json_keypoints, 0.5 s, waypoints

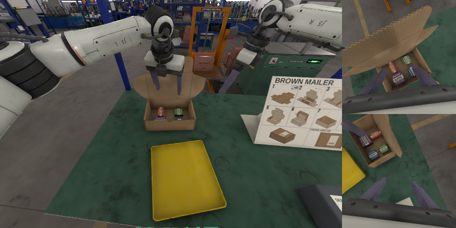R 610 -255 196, 12 15 -98, 80 -60 0, 92. L 595 12 189, 31 -7 -95, -31 -95 -3, 92. Base. Head 0 46. Camera 151 0 484, 70 0 -72, 0 -100 0
{"right": {"points": [595.2, -273.5, 313.6, 565.2, -221.3, 195.6, 654.4, -289.0, 196.2]}, "left": {"points": [558.0, 20.8, 303.1, 577.5, -41.1, 187.7, 612.2, 64.9, 190.7]}, "base": [0.0, 0.0, 0.000], "head": [0.001, 0.799]}

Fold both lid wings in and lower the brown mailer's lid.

{"right": {"points": [610.0, -214.3, 340.6, 579.5, -162.6, 222.6, 668.0, -231.1, 222.8]}, "left": {"points": [573.2, 120.0, 353.8, 562.6, 60.9, 235.9, 629.5, 150.3, 237.9]}, "base": [0.1, 0.0, 0.000], "head": [0.000, 0.797]}
